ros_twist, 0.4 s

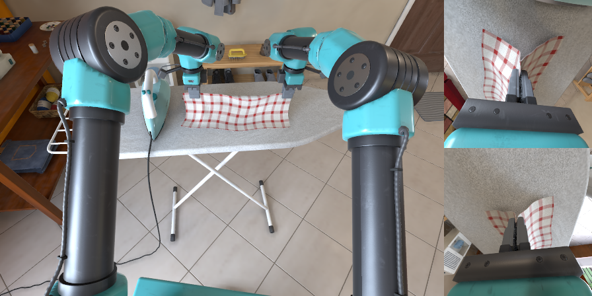R 772 -138 965, -1 0 -100, -99 -16 1, 3. L 728 197 966, -1 0 -100, 100 10 -1, 2. Camera 46 10 1497, 64 8 -77, 13 -99 0

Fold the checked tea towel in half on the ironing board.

right_twist: {linear: {x: -0.135, y: -0.019, z: 0.148}, angular: {x: 0.00, y: 0.00, z: 0.00}}
right_gripper: {position: 0.000}
left_twist: {linear: {x: -0.135, y: -0.017, z: 0.150}, angular: {x: 0.00, y: 0.00, z: 0.00}}
left_gripper: {position: 0.000}
